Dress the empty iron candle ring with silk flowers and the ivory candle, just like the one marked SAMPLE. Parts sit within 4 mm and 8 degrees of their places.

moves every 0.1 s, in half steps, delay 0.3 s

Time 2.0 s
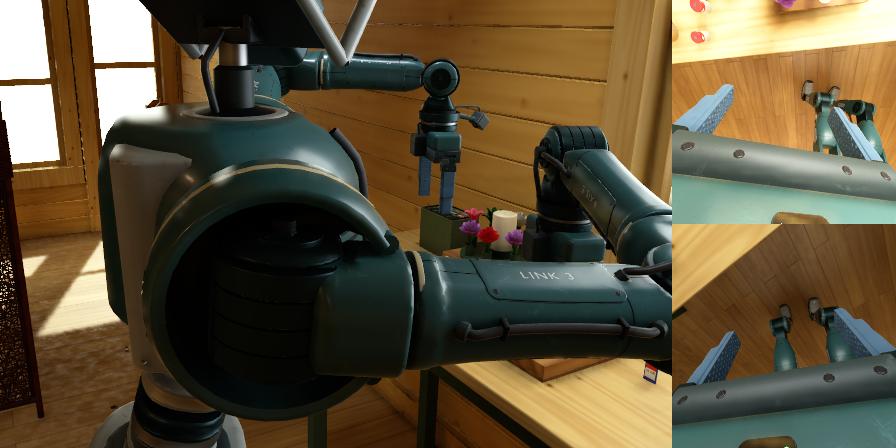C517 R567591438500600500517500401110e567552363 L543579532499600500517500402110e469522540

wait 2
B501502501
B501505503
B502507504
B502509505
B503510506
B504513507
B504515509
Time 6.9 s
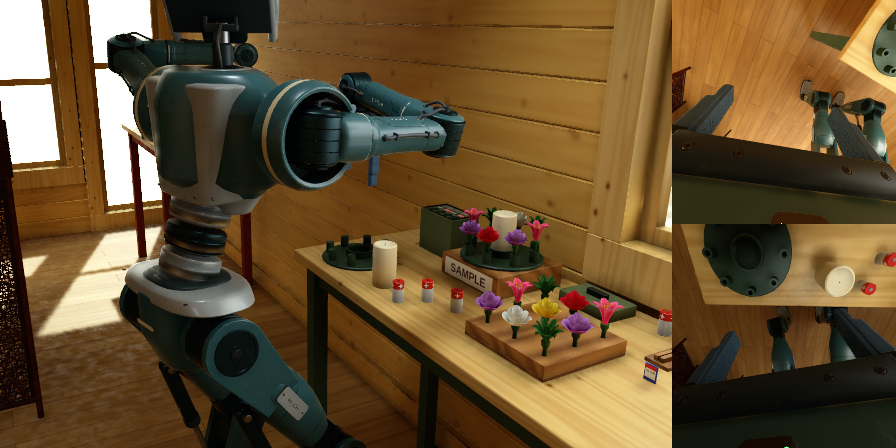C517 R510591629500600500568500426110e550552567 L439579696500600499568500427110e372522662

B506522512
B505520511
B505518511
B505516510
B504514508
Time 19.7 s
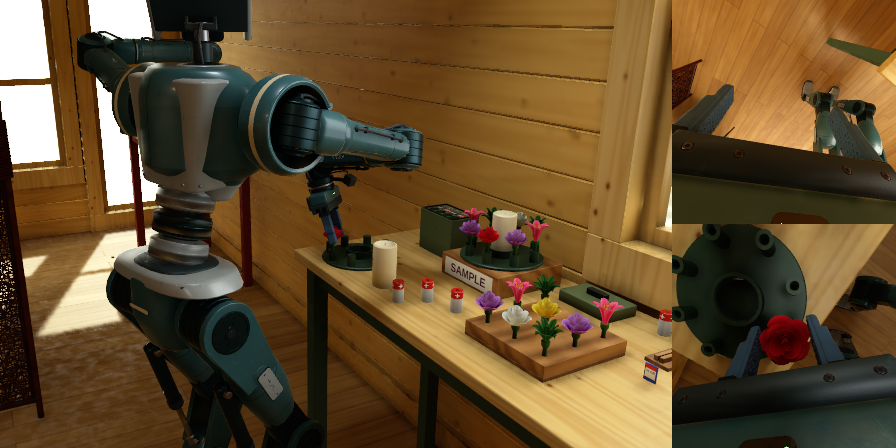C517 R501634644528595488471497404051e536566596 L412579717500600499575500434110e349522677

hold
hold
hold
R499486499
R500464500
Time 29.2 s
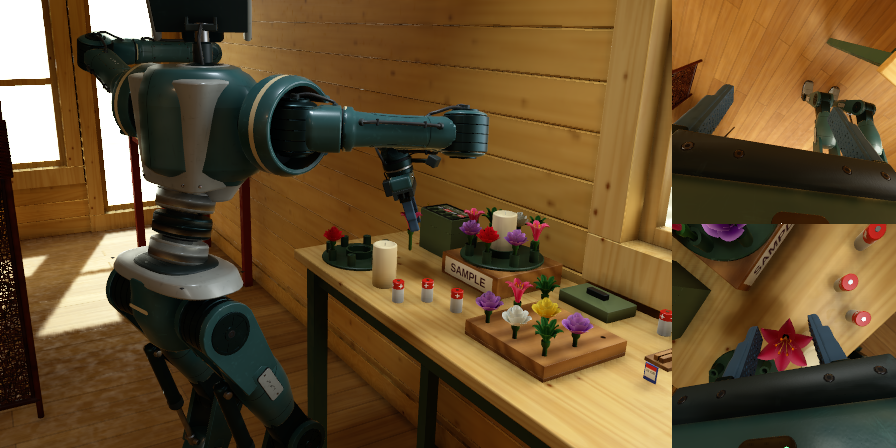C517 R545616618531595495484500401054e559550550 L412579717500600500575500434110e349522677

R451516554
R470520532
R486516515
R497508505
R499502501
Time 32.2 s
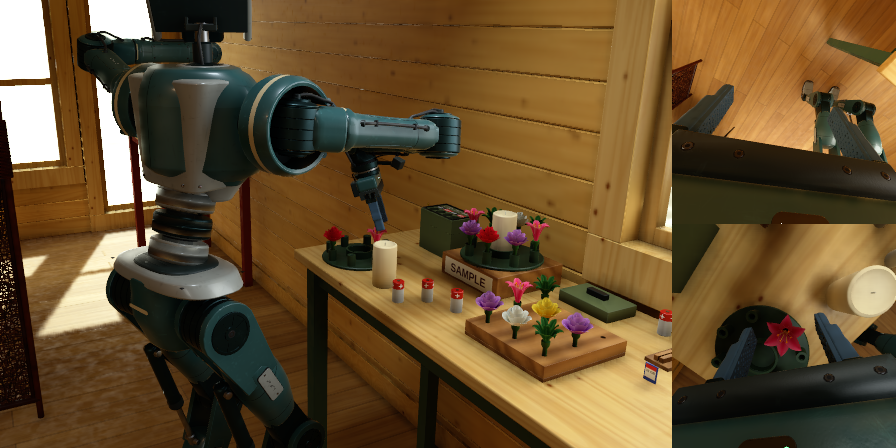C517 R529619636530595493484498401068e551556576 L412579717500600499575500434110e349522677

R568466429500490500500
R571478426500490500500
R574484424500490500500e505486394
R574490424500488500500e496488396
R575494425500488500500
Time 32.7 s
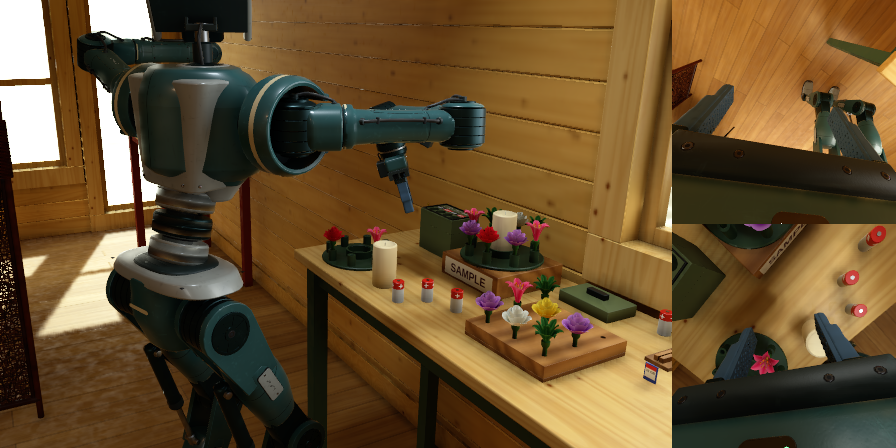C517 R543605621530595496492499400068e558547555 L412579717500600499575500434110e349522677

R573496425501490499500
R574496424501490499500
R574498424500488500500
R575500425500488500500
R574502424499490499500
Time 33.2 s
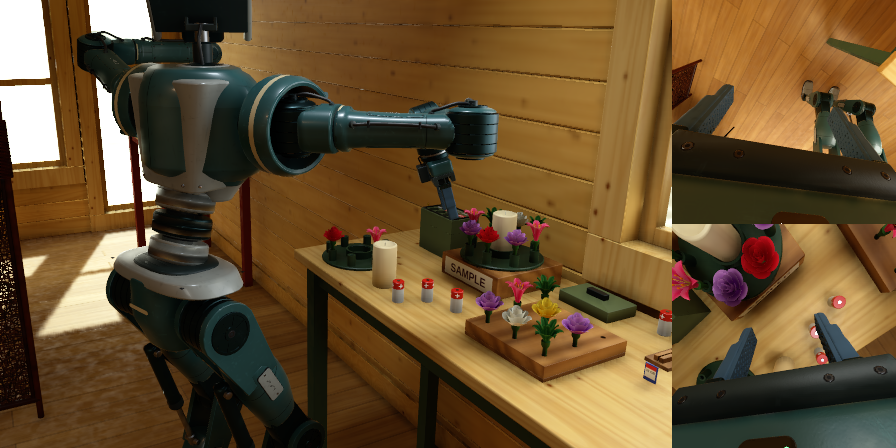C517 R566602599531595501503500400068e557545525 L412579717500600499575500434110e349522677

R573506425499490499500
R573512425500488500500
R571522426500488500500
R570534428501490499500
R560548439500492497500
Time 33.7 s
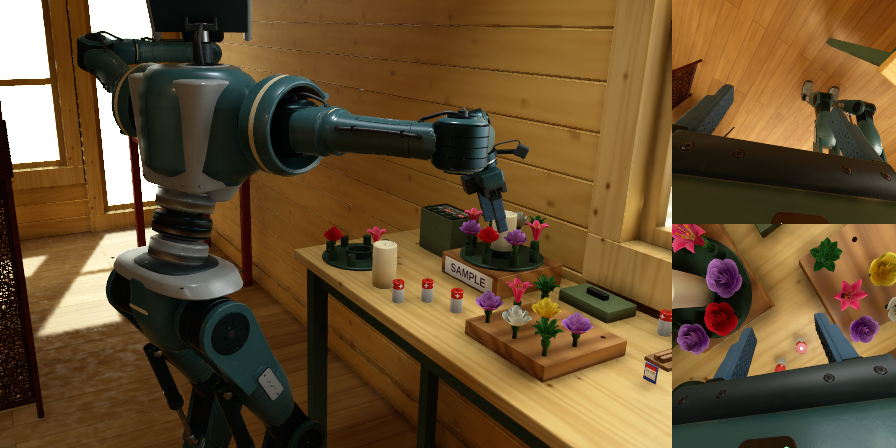C517 R586603578530595504514500401068e548547505 L412579717500600499575500434110e349522677

R545558455499492499500
R527558471
R514550485
R504532496
R500512500
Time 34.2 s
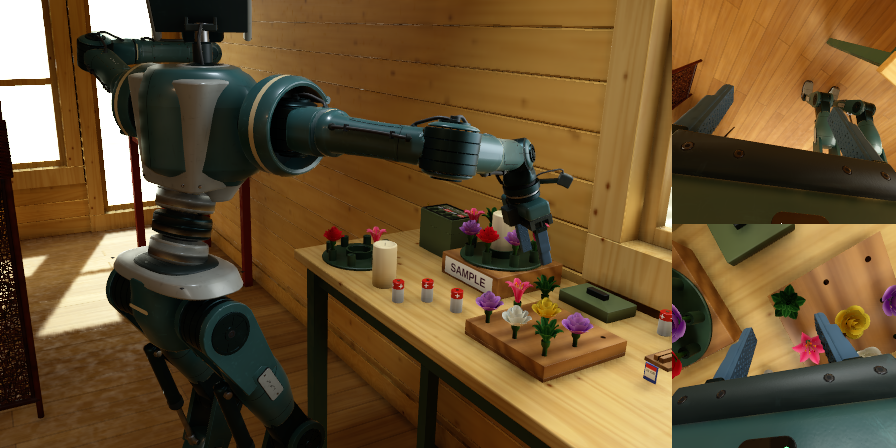C517 R602615562530595507522500403068e543548497 L412579717500600499575500434110e349522677

hold
hold
hold
R512516505500500500497
R524532509500500500496
R529540509
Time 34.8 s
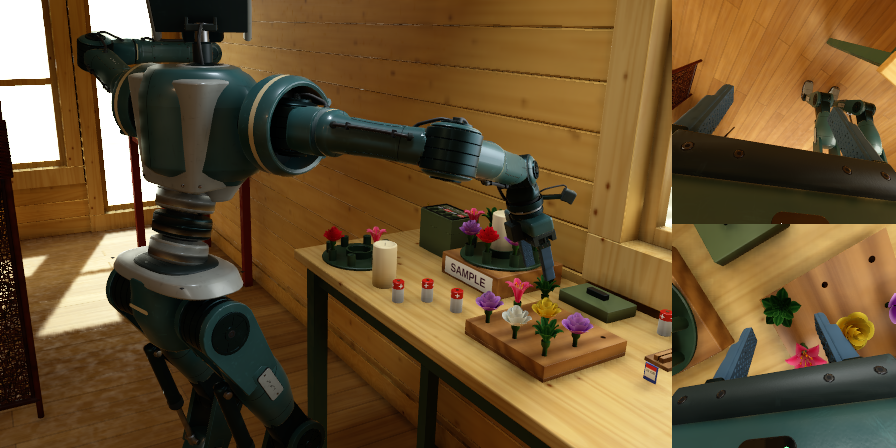C517 R603621561530595507522500403068e544548498 L412579717500600499575500434110e349522677

R529540506e521504530
R522538504e515502526
R514530504e510502518
R504520502
hold
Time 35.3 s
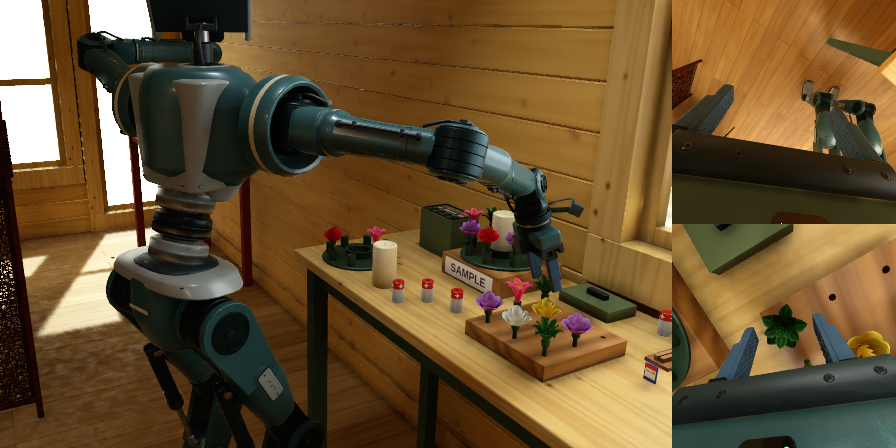C517 R608628562530595507522500403064e548550504 L412579717500600499575500434110e349522677

hold
hold
R499500499501500499497
R500500500500500500496
hold
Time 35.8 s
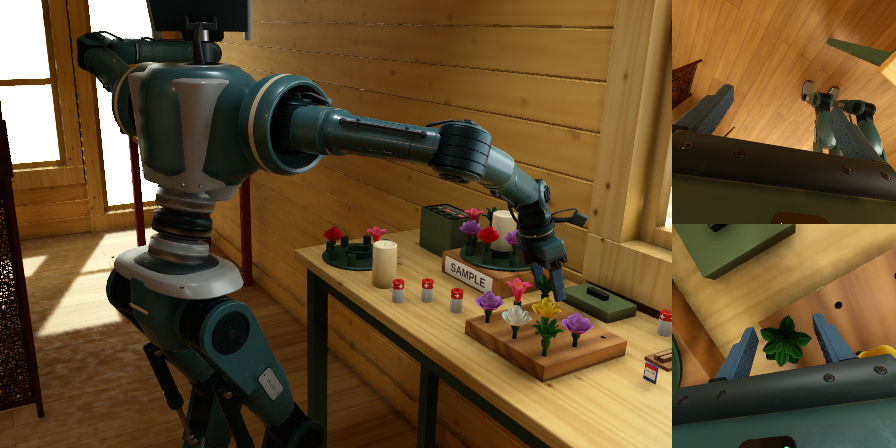C517 R610633563530595507522500403064e549550506 L412579717500600499575500434110e349522677

R500498500500500500497
hold
R500500500500500500497
hold
R500500500500500500497
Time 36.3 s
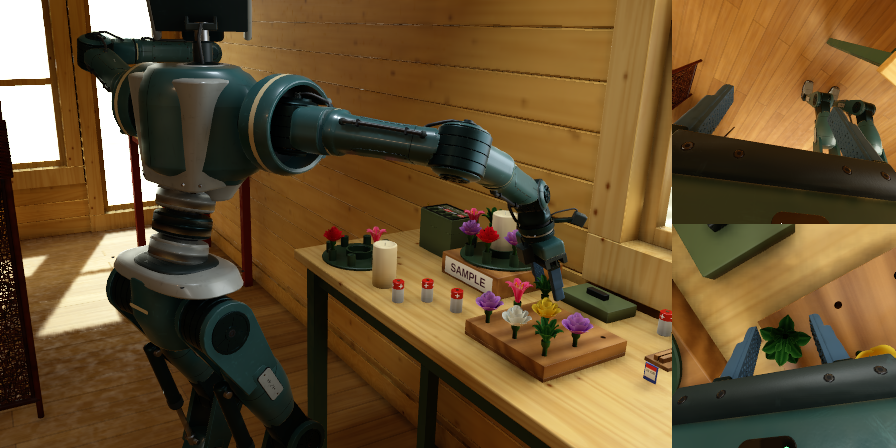C517 R610633563530595507522500403057e549550506 L412579717500600499575500434110e349522677

hold
R500500500500500500497
hold
hold
R500488500
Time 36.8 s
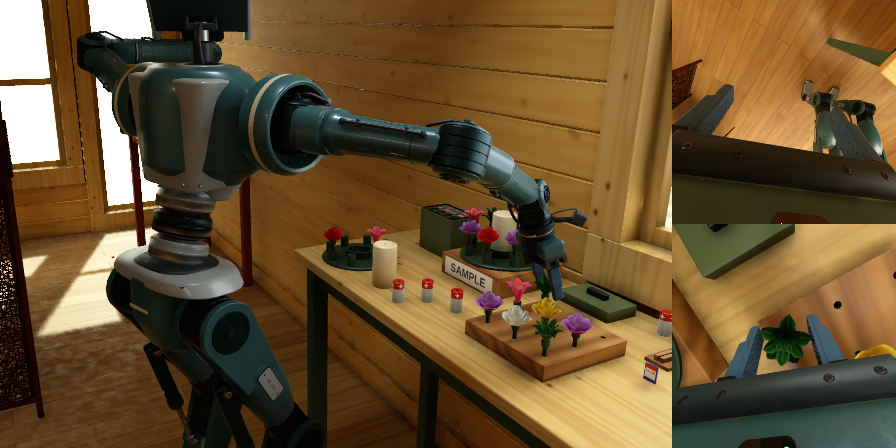C517 R610633563530595507522500403051e549550506 L412579717500600499575500434110e349522677

R500468500
R497444503
R494424508
R483416520
R468420539
R456430555
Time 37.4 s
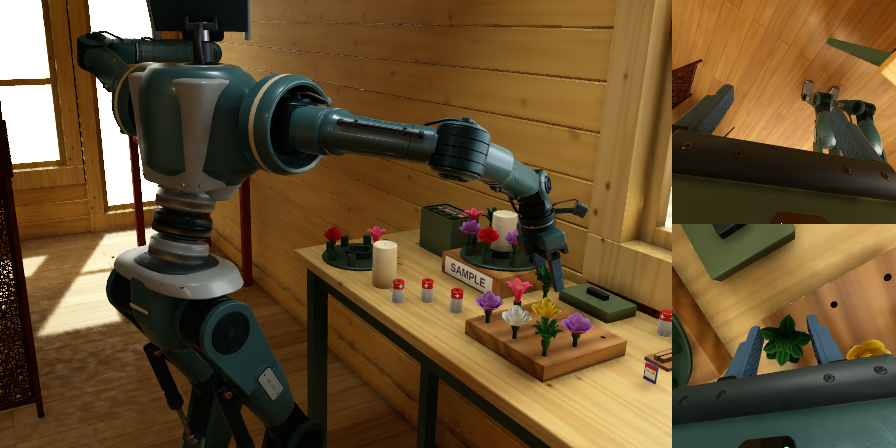C517 R610627563530595507523500403051e548549504 L412579717500600499575500434110e349522677

R445442567
R440454571
R437462577
R436468578501500501500e520488544
R434474580e522486552
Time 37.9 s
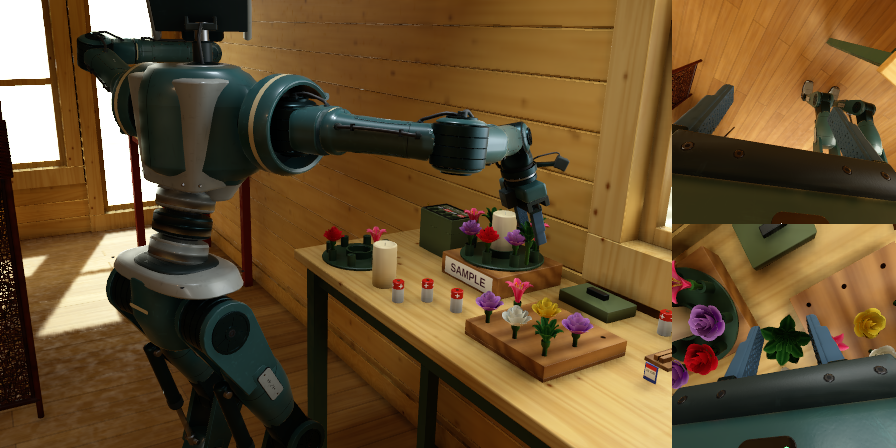C517 R600606575530595507522500403051e548547504 L412579717500600499575500434110e349522677

R434482580e523488557
R433486581e524490569
R433490581
R433496581
R431500582
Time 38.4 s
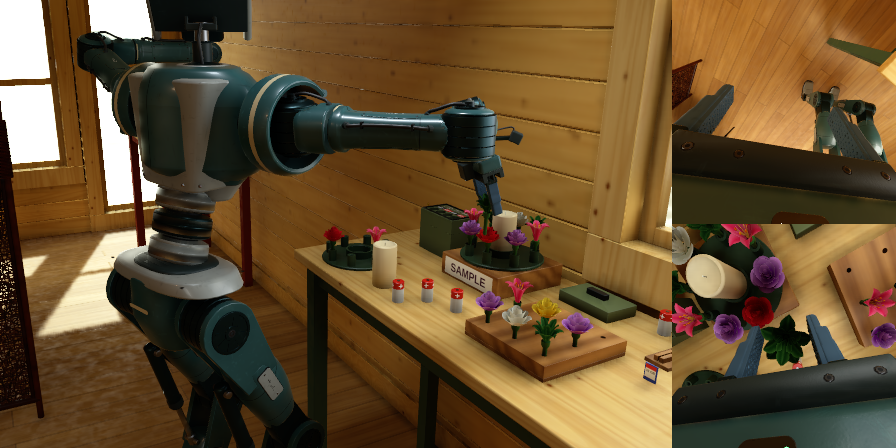C517 R583598596530595507522500403051e554544517 L412579717500600499575500434110e349522677

R433504581
R434508582
R435514581e499494592
R434520580
R436526578
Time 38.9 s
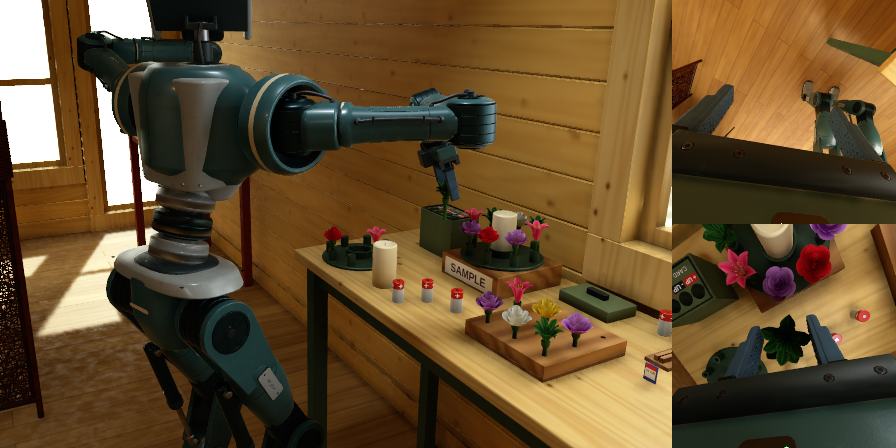C517 R565597616530595507522500403051e559542539 L412579717500600500575500434110e349522677

R437538574
R442552570
R453564558
R465572542
R479568524
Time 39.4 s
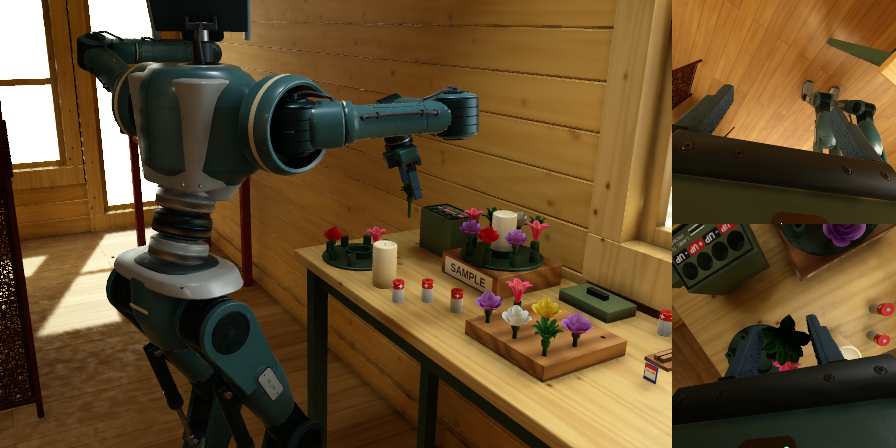C517 R546603639530595507522500403051e556544565 L412579717500600500575500434110e349522677

R491554511500498500500
R497536503
hold
R500502500
hold
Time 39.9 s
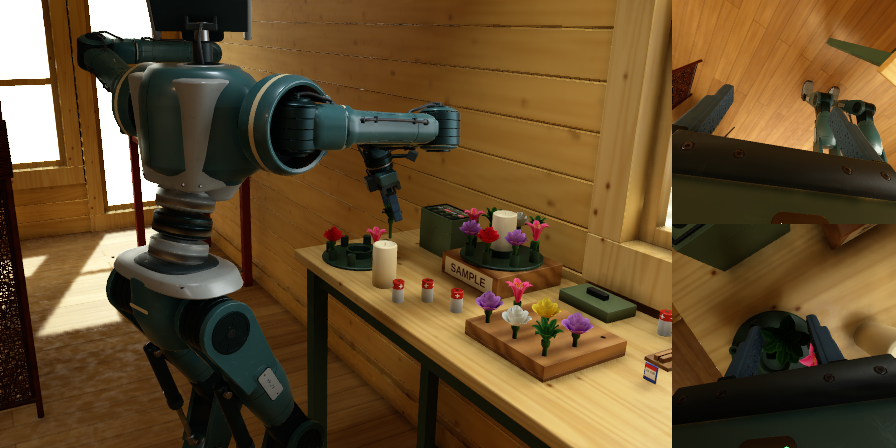C517 R537621649530595507523500403051e551553578 L412579717500600500575500434110e349522677

hold
R501508501
R503518503
R501522501
R501520501
R500522500
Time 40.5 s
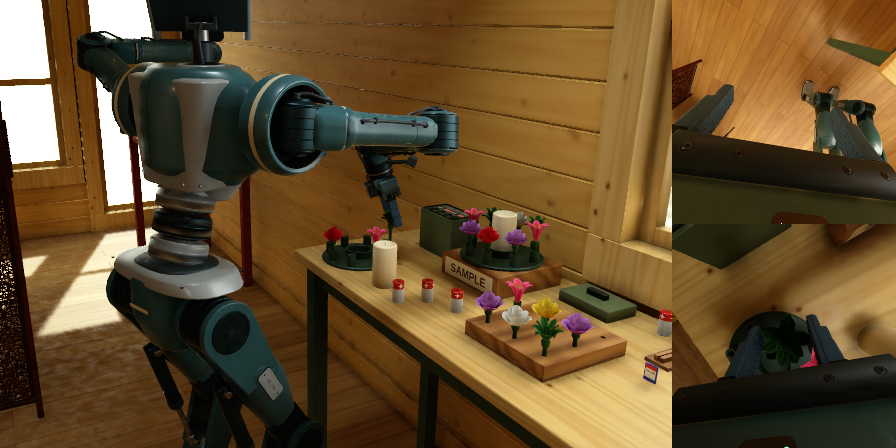C517 R537624650530595507523500403051e551554578 L412579717500600499575500434110e349522677

R500526500
R500530500
R500526500
R500516500
hold
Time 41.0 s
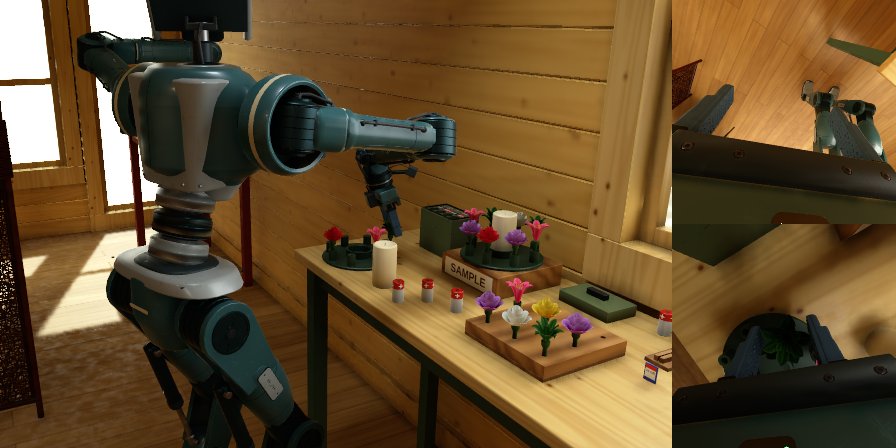C517 R537630650530595507523500403051e550557579 L412579717500600499575500434110e349522677

hold
hold
hold
hold
R500502500500500500515
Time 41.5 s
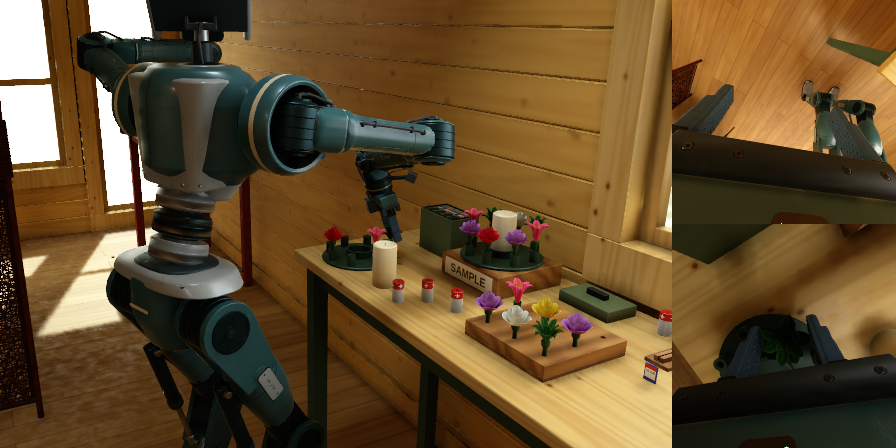C517 R537633650530595507523500403051e549559579 L412579717500600499575500434110e349522677

hold
hold
hold
hold
hold
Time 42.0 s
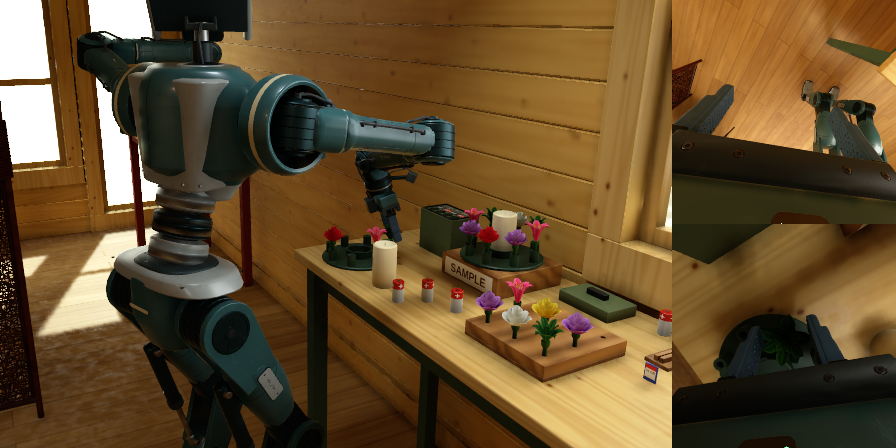C517 R537633650530595507523500403051e549559579 L412579717500600499575500434110e349522677

hold
hold
R500490500
R500468500
R502444496
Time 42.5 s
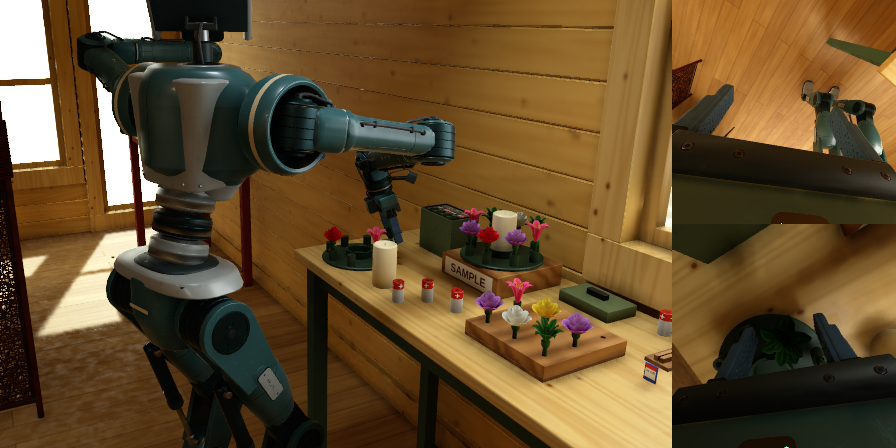C517 R537633650530595507523500403066e549559579 L412579717500600499575500434110e349522677

R504428489500502500500
R509422474500504500500
R517424450500506500500
R524434428499510501500
R528446414499512501500
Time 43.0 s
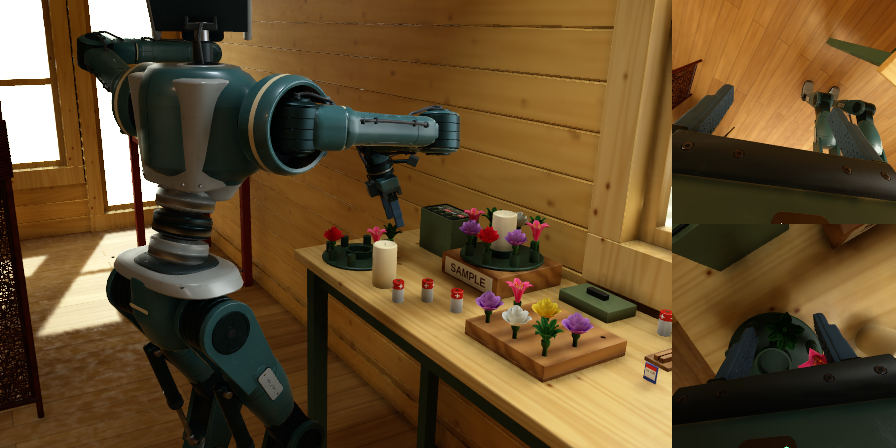C517 R538620648530595507522500403066e551554577 L412579717500600499575500434110e349522677

R531460406500512500500
R533472401500512500500
R534482400497512500500
R533492399497514500500
R533502399500514500500
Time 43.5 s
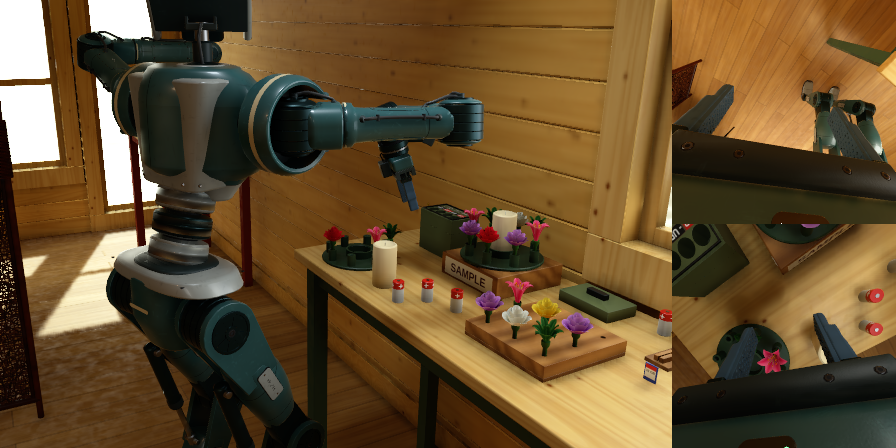C517 R545605626531595504513501401066e558546557 L412579717500600499575500434110e349522677

R535508397500512500500
R535512397499512501500
R534516400499512501500
R533520401500514500500
R534522400499514499500
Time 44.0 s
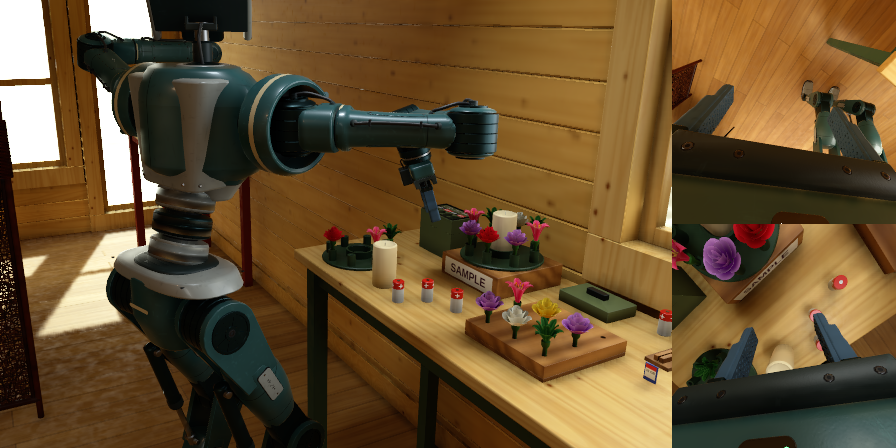C517 R554604601531595501502500400066e557545528 L412579717500600499575500434110e349522677

R533524399499512499500
R533526399500512500500
R533526401500512500500
R534526400500512500500e435500432
R533526401500512500500e436504439 Le500500500
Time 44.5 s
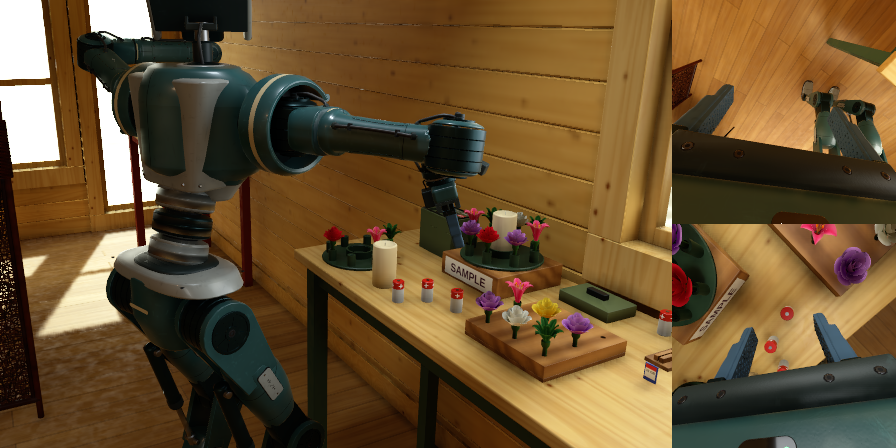C517 R565610571531595497489500401066e546547500 L412579717500600499575500434110e349522677

R534526400500514500500
R533526407500512500500
R529526413499510499500
R524520428499510499500
R516516446500508500500e477500483
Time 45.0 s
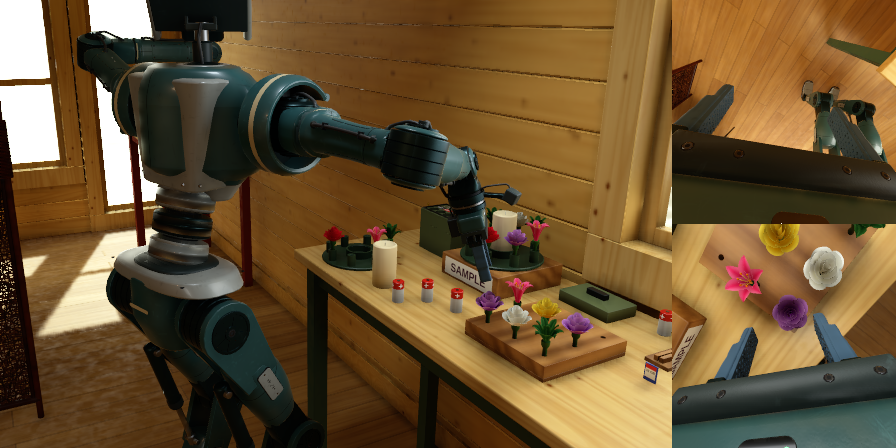C517 R574617544530595493477500403066e528547482 L412579717500600500575500434110e349522677

R509510468500504500500e486502491
R505504488e495502497
Re501500499
R500500500
hold
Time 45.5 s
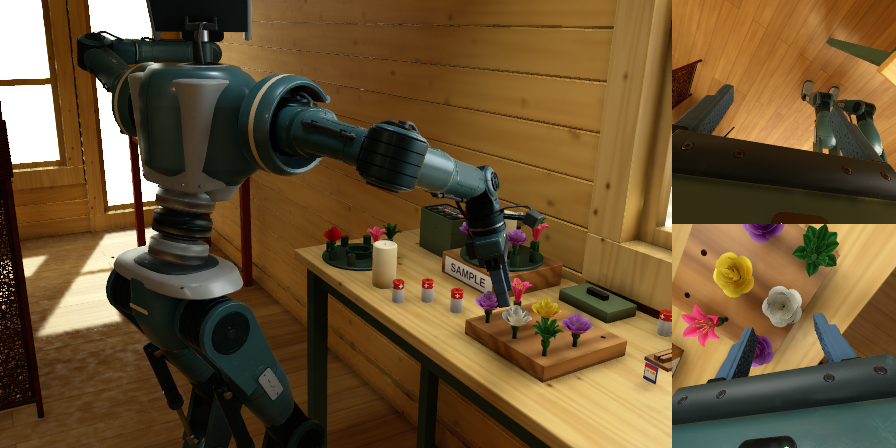C517 R579622529530595491471500404066e519546476 L412579717500600499575500434110e349522677

R506506498
R517522495
R527534492
R530540489
R526540490
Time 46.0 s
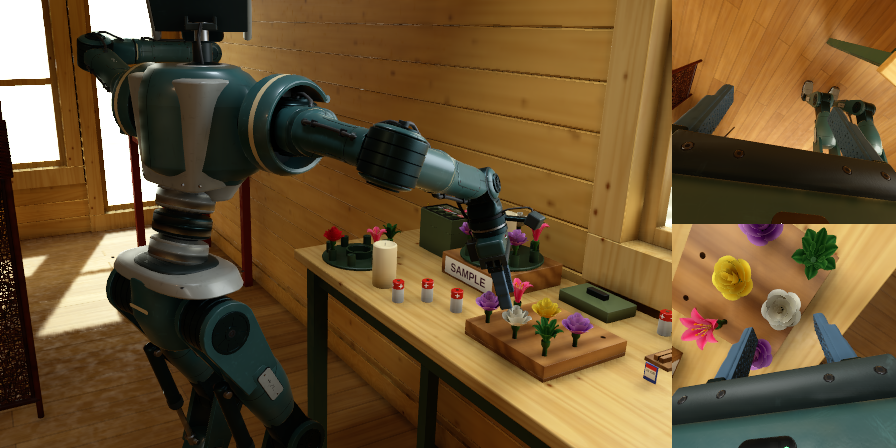C517 R580622529530595491471500404066e520546476 L412579717500600499575500434110e349522677

R517536495
R509526498
R501512499
R500502500
R500500500
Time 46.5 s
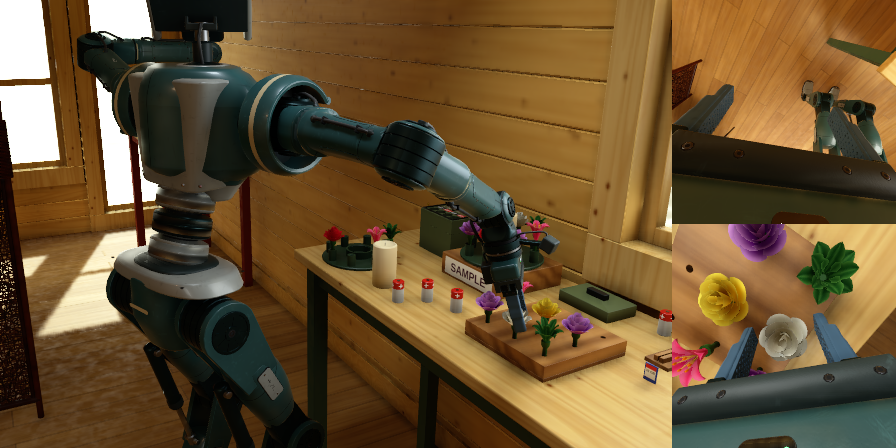C517 R586633527529595491471500404066e526546480 L412579717500600499575500434110e349522677

hold
hold
hold
R500500500500500500497
hold
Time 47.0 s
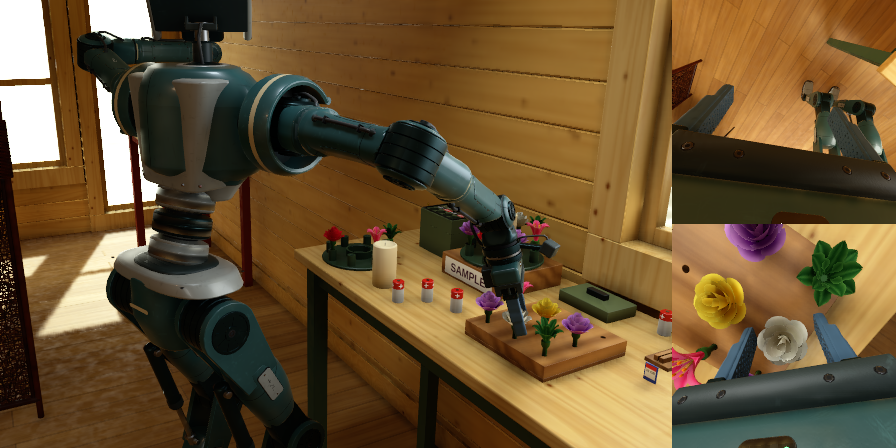C517 R587634527530595491471500404066e526546481 L412579717500600499575500434110e349522677

hold
R500500500500500500497
hold
R500500500500500500497
hold
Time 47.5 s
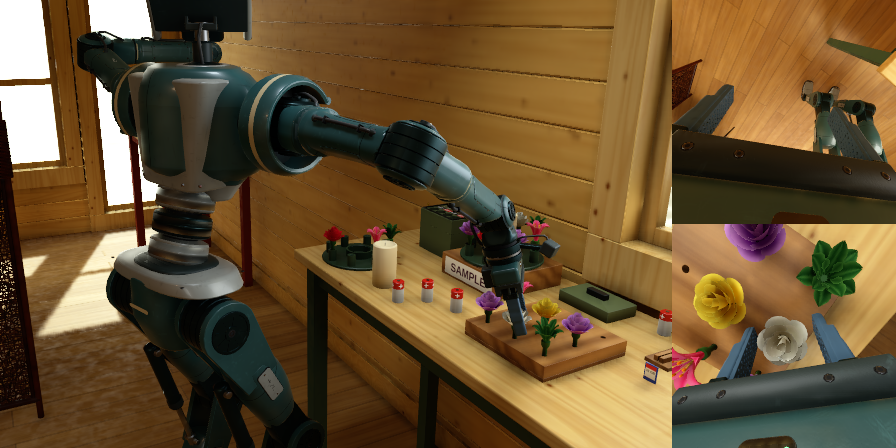C517 R587634527530595491471500404060e526546481 L412579717500600499575500434110e349522677

R500500500500500500497
hold
R500500500500500500497
hold
R500500500500500500497
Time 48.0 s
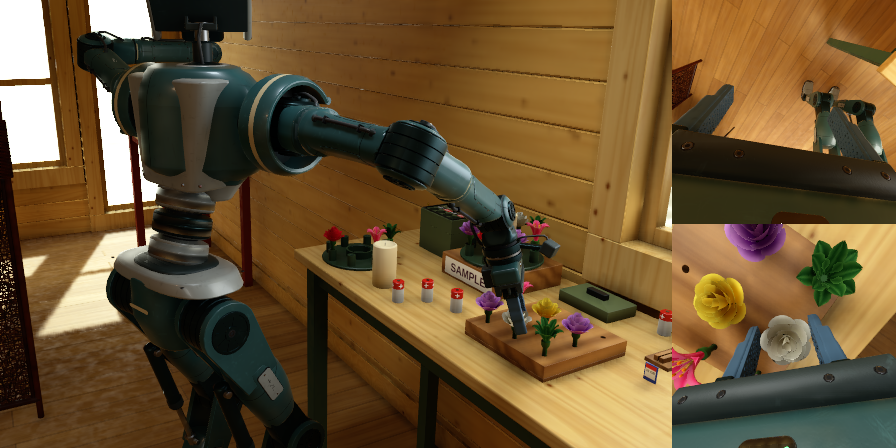C517 R587634527530595491471500404054e527546481 L412579717500600499575500434110e349522677

hold
hold
R500488500
R500464500e484504490
R498440504e478506484
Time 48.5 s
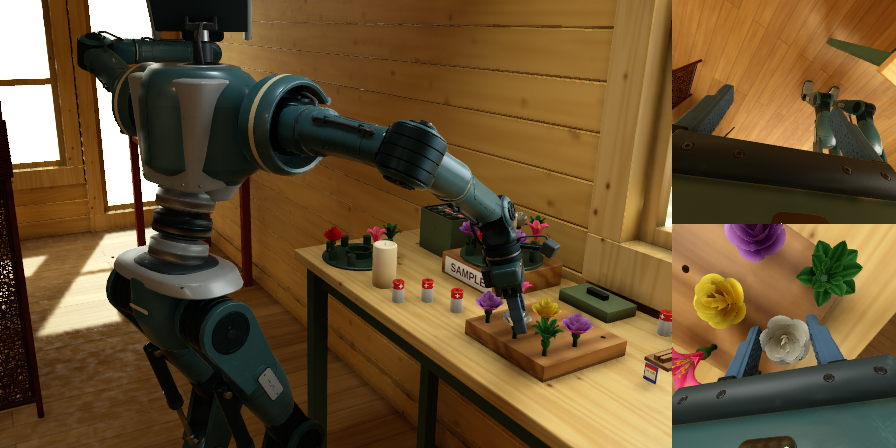C517 R587634527530595491471500404051e527546481 L412579717500600499575500434110e349522677

R496420511500498500500e478502484
R490414528500492500500e486500491
R483418553500486500500e503500500
R474432576500480500500e519504513
R469448592500476500500e534506523
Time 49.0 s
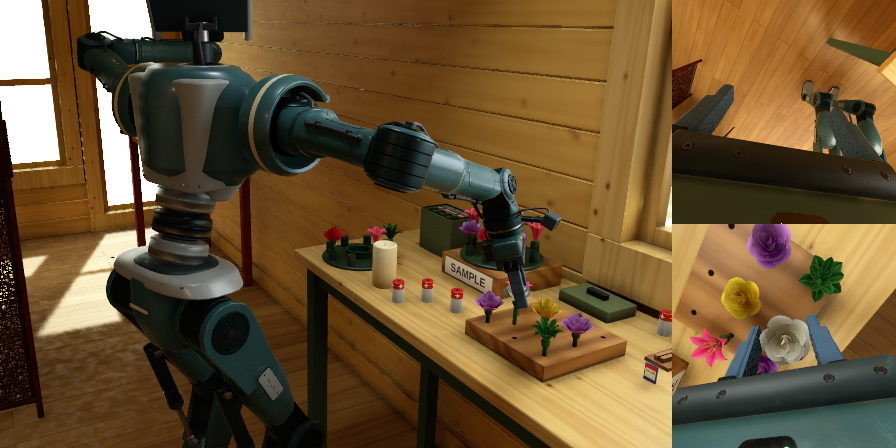C517 R586620528530595492473500404051e522547478 L412579717500600500575500434110e349522677

R466464600499474501500
R464474601499474501500
R463482603500472500500
R461486607500470500500
R461490607501472501500
